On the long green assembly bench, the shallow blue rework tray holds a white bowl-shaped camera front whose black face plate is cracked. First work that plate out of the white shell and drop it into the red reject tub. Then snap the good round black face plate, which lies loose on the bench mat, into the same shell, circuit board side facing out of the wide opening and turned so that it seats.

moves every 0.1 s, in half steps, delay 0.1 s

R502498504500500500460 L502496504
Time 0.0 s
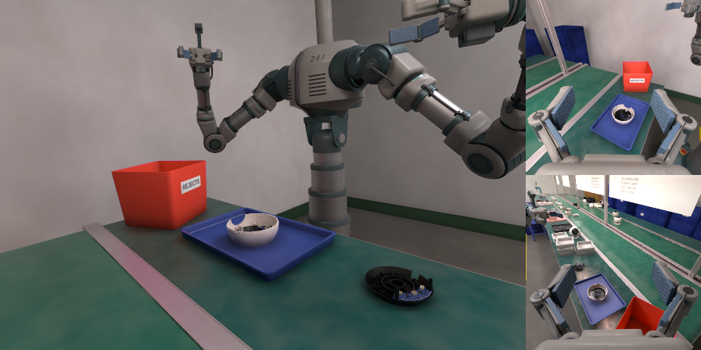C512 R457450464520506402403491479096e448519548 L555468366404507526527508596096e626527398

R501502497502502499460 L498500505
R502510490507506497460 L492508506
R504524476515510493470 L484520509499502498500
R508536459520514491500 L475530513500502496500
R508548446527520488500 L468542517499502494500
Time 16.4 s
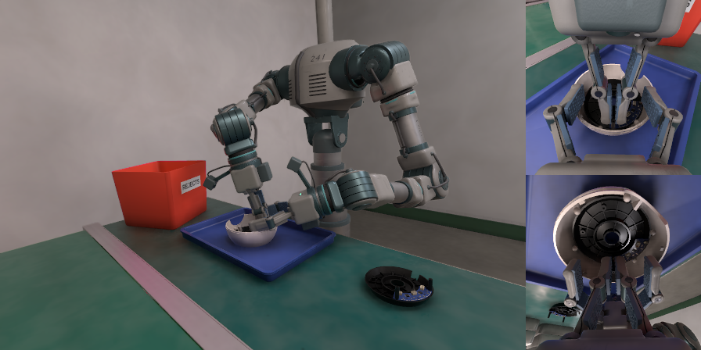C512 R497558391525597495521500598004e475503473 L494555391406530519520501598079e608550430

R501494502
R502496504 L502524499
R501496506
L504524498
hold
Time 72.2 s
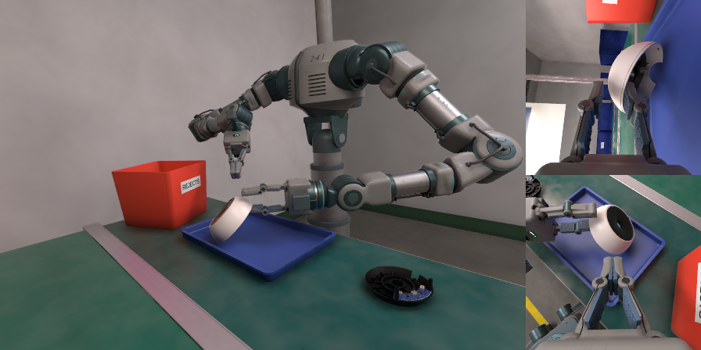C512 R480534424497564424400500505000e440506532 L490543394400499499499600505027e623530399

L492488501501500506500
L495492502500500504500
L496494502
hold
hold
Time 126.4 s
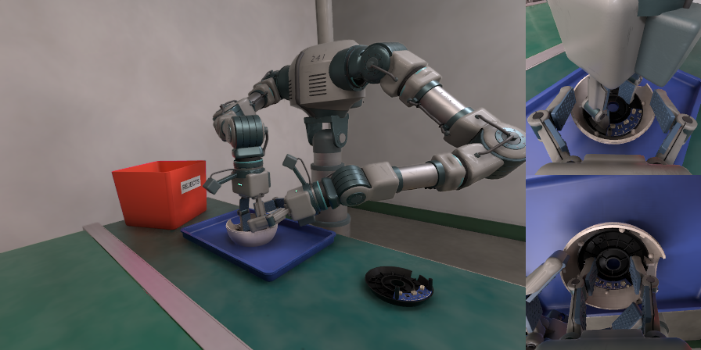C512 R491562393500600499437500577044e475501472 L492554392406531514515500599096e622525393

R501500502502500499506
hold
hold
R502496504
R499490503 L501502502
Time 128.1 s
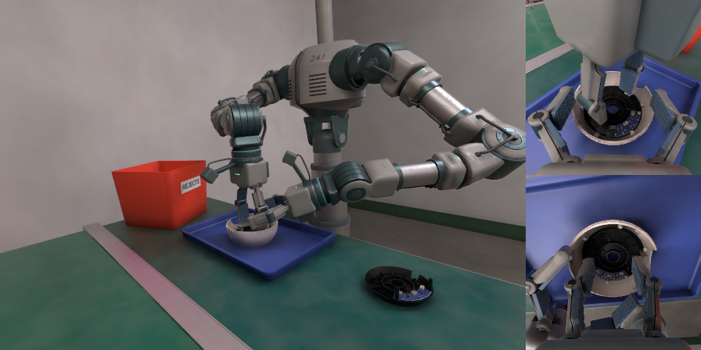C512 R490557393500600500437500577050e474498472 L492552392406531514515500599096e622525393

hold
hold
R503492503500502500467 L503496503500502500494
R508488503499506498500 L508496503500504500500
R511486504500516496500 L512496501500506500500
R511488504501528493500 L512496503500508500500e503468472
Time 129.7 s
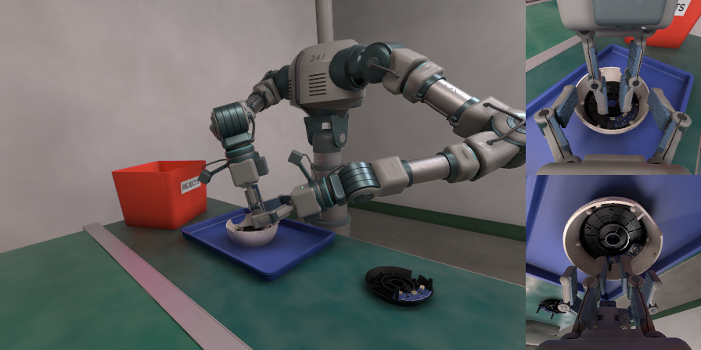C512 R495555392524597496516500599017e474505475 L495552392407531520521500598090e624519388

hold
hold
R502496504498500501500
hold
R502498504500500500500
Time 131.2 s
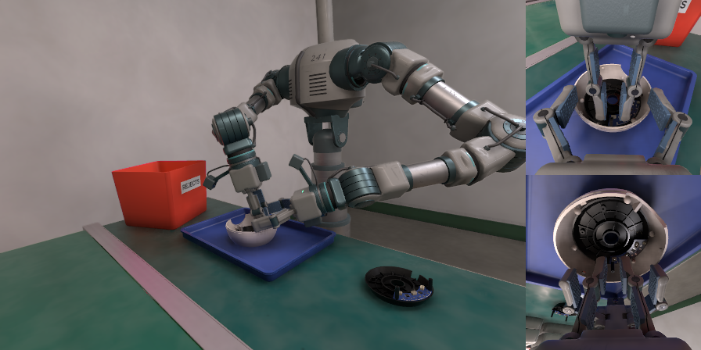C512 R497558391525597494523500597017e476506474 L495554391407530520521500598091e623522390

hold
hold
hold
hold
R499500498500500500483 L502528504
L502532504
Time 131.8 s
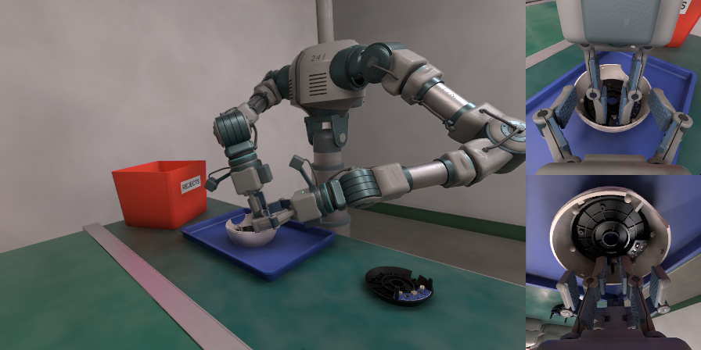C512 R497559391525597494523500597017e477506474 L495554391407529520521500598091e623523391

R497500499 L502534504
R497498499
R496494502499500498500
R493488503 L503532503
R493484503500500496500 L505532502
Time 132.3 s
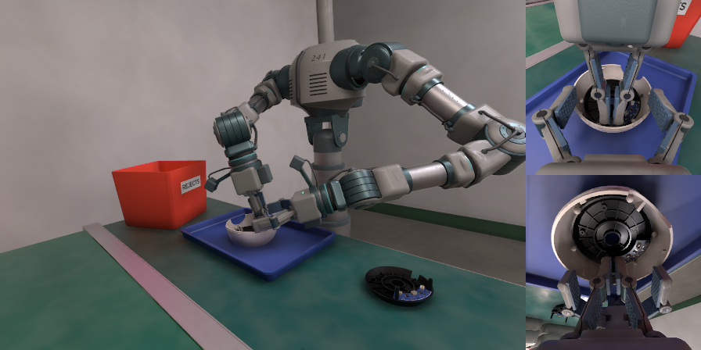C512 R497559391526596493523501597004e477506474 L495554392406528520521499598092e623523392

R491480504
R491478504500500496500
R491476504
L505532502
R493476503499500498500
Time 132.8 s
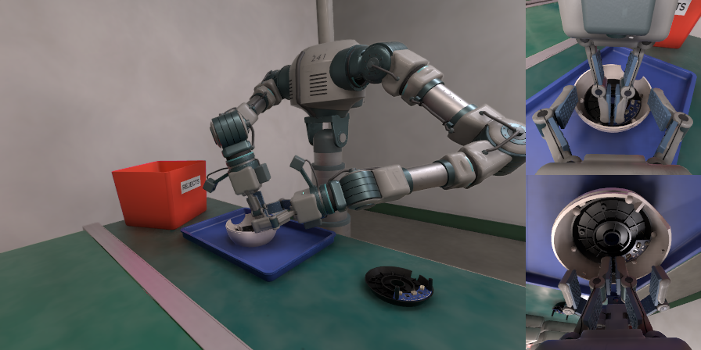C512 R497558391528596494523500597004e476506475 L495554391406528520521499598091e623523392

hold
hold
R493476508 L504536500
R494476511 L504538498
R495476513 L505538498
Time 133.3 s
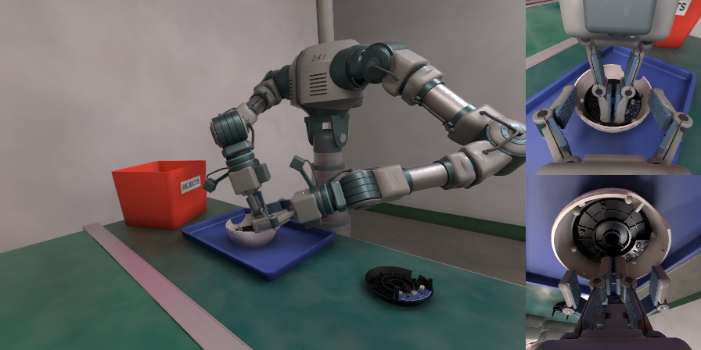C512 R497558391527596493524501597004e475507476 L495554391406528521521499598092e623524392

R495476513500498496500 L505538496
R494476507 L505538498
R493478499 L507536501
R492478493 L509536505
R492478486 L510536507
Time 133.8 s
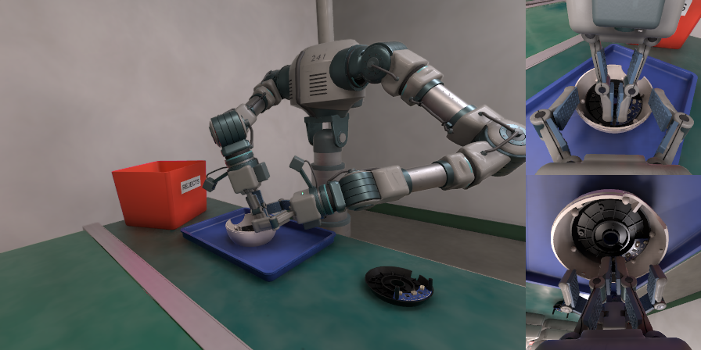C512 R497558392529596493523500597004e475506475 L495554391406528520521499598092e623524392

R491478484
R490478483 L509538509
hold
hold
hold
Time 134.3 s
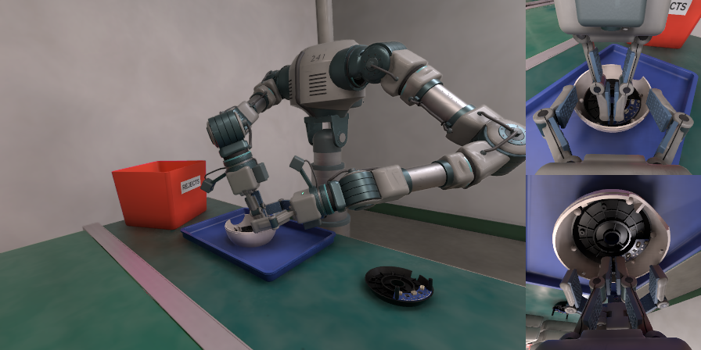C512 R496558391529596495523498597004e477505473 L495554391406528520521500598091e623524392

R494478496 L510538507
R495476502 L509540505
R495476509 L510540502
R497476512498500496500 L508540499
R497476517 L507540497
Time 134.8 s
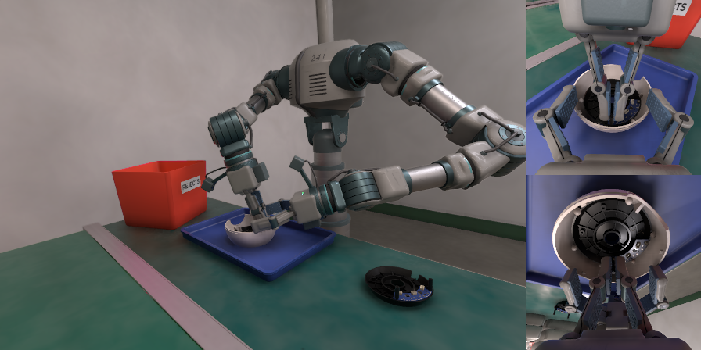C512 R496558391528596492524501597004e475507476 L495554391406528520521500598091e623524392

R498476519 L507540497
L509540496
hold
hold
R495480504 L510540498
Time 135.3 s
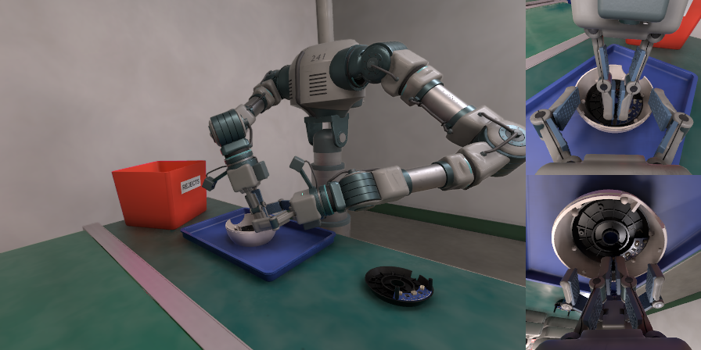C512 R497557392529595491525502597004e474508477 L495554391406527520521499598092e623524392

R493480499 L510540502
R491480491 L511540504
R489480485 L512540508
R490480483 L510540508
R489480481 L511540510
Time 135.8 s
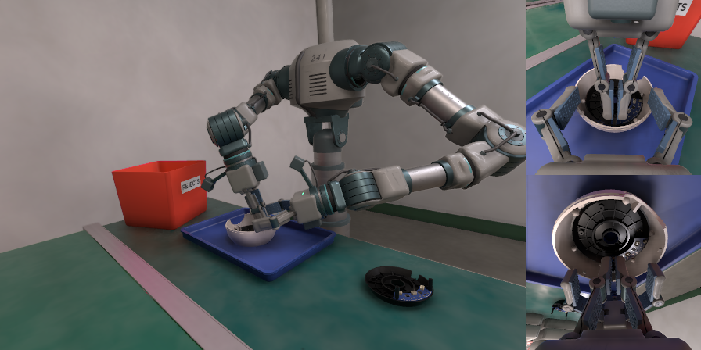C512 R496557392530595495522498597004e476505474 L495554391406528520520500598090e623524393

R490480483
hold
hold
R492484493 L510536508
R494488496 L510530507
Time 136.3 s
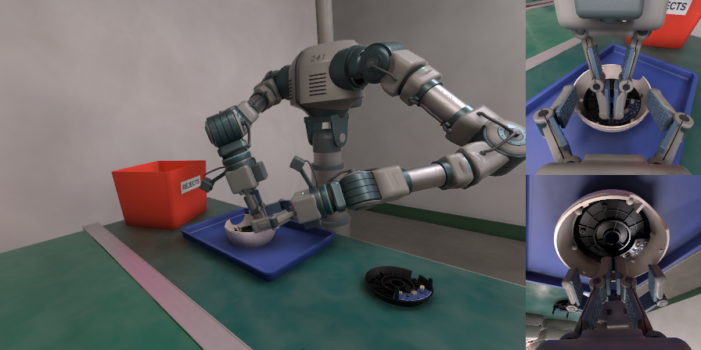C512 R496557391530595495522498597004e477505473 L495554391406528520521500598091e623524392

R496492500 L509524505
R498494501 L508520503
R499496503
hold
hold
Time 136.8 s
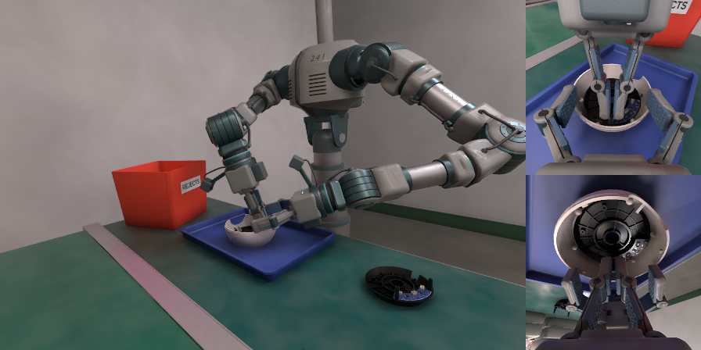C512 R496557391530595493523500597004e475506475 L495554391406529520521500598090e623523391

R498496501499500498514
hold
R499496503 L506520504
hold
hold
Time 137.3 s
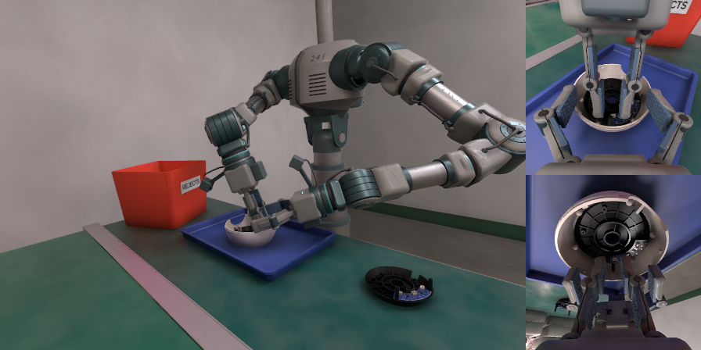C512 R496557391530595492523500597020e475506475 L495554391406529520521500598090e623523391

hold
R498494501
R495486502
R491476504
R485462505
R476450506
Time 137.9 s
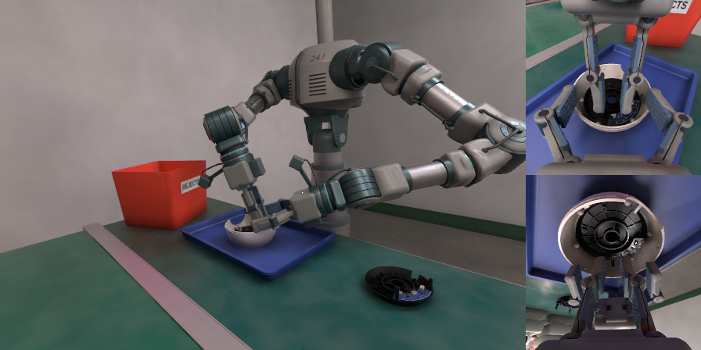C512 R495554391530595492523500597020e473504476 L495554391406529520521500598090e623523391

R471442509499496503500 L506518504
R468438512498492505500 L506514504
R473438517495484509500 L506504504
R476442520491476515500e476482511 L506492504501500493500
R483446521487468519500 L507480501504496489500
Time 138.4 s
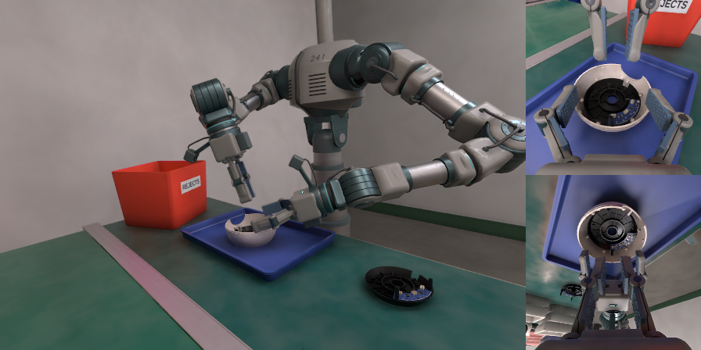C512 R487538394526596492515505599020e465498478 L495554391407530520521500598090e624520389

R489448525484464523500 L505468498506492484500
R490450526483462525500 L504468494510486478500
R488450527485460524500 L506476493514482472500
R489454529485460524500 L507486490517478466500
R491460533483460525500 L507490486518476463500
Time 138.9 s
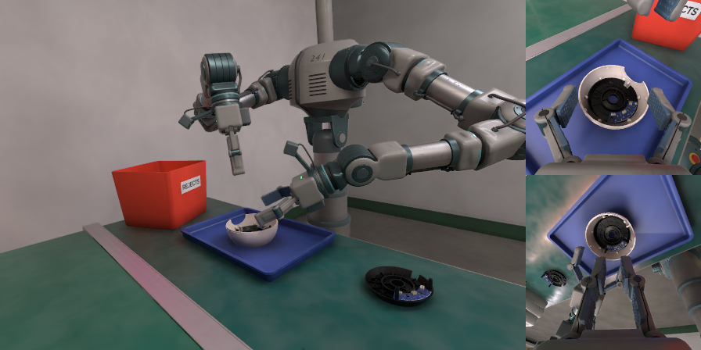C512 R483525400508598483477518596020e456493484 L497548389413547514509487599090e623516385

R491466539483460525500 L509490485518474463500
R493470543485460524500 L509490487518474463500
R493476547485460524500 L510490489518476463500
R495480551485460524500 L508490490518478463500
R493482552485460524500 L508490490519476460500
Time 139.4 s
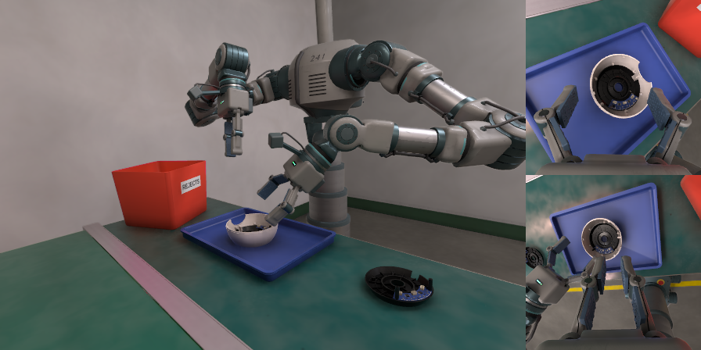C512 R481517411494594468439522576020e446490496 L499546385431572506479472594090e614518382

R495482551485460524500 L510490489519476460500
R495480551485462524500 L509492491518478463500
R495480553485460524500 L508496494518478463500
R495480553485460524500 L506502495518476461500
R495482551484462523500 L505506498518476463500
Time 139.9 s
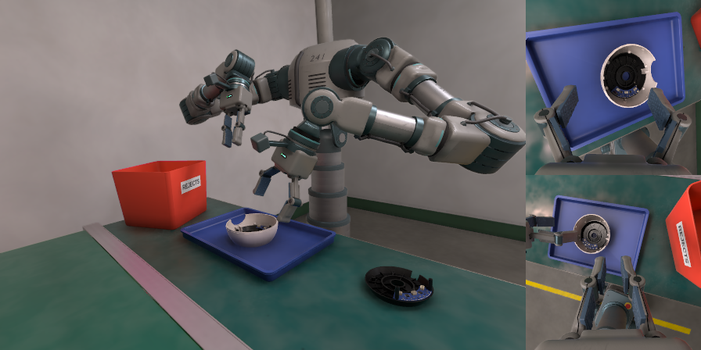C512 R480512424487586450411513545020e438488513 L501545382458590509449468580090e599519377

R497482546485464520500 L504508500516480467500
R498484538489470518500 L506508504514484472500
R500488529491478513500 L503506503511488480500
R499492518495486509500 L502504504507492486500
R500496509 L501500502
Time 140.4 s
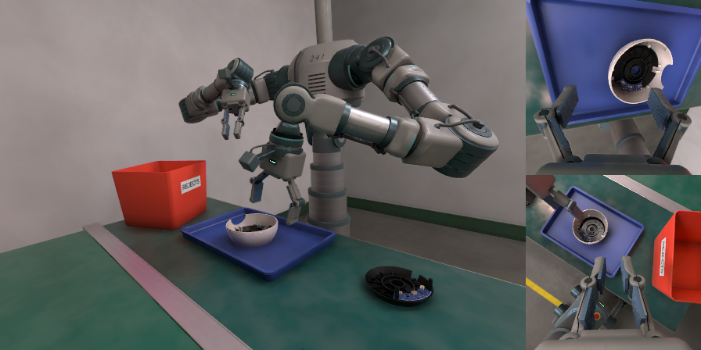C512 R479508434489577437402501518020e434487526 L502547382480596517430474566090e589519376

R500498504500498500500
hold
hold
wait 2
L501498502
L501500502
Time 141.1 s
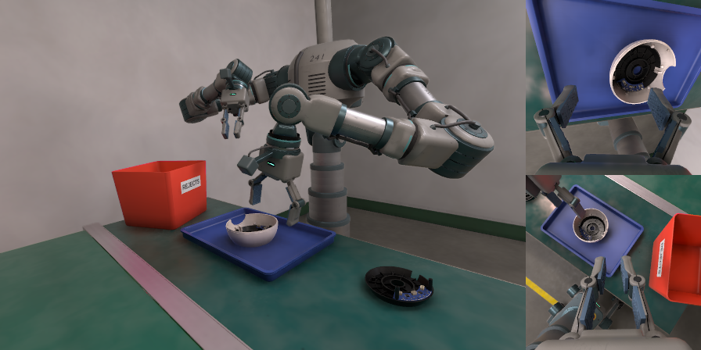C512 R478508434490577437401500516020e434487527 L502548382481597517429474565090e589519376

hold
hold
hold
L501496502500498500460
L501496502500498500460
L501496502500500500460
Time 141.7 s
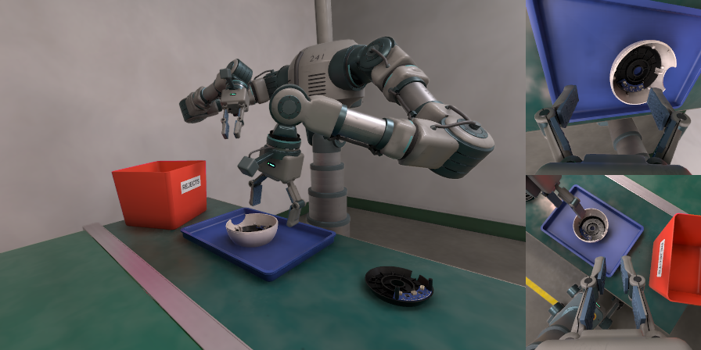C512 R479508434490577437401500516020e434487527 L502548382481597517428474565079e589520376

L502498504500500500460
L501498502500500500460
L501496502500500500476
hold
hold
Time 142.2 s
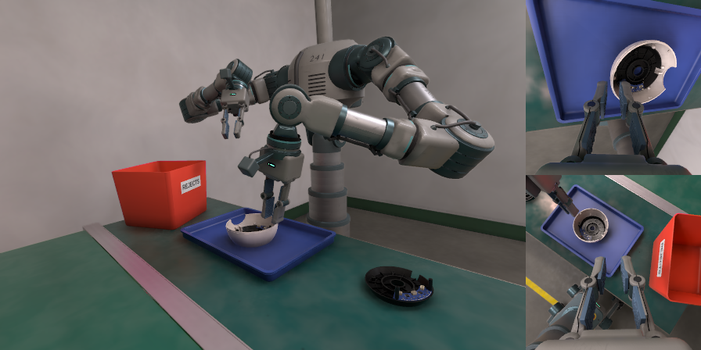C512 R478508434490577437401500516020e434487527 L502548382481597518428474565016e589519376

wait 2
L501498502
L502500504
L502504504
L501512506500498500500
L501520506500496500500
L501522506498496501500
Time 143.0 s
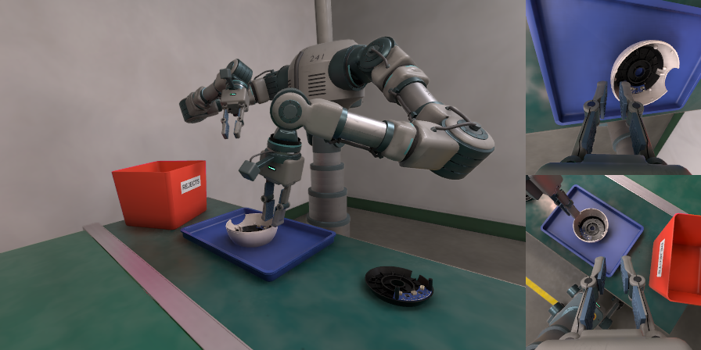C512 R478508434490577437401500516020e434487527 L503551382481597518427474563016e590521377

L498520505
L496520506
L496516506
L498510505
L500504504
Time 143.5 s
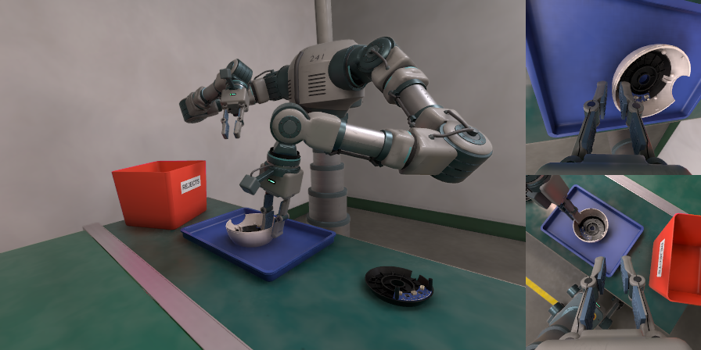C512 R478508434490577437401500516020e434487527 L502557383481597517427474563016e590522379

hold
hold
hold
L501496502500500500484
hold
hold
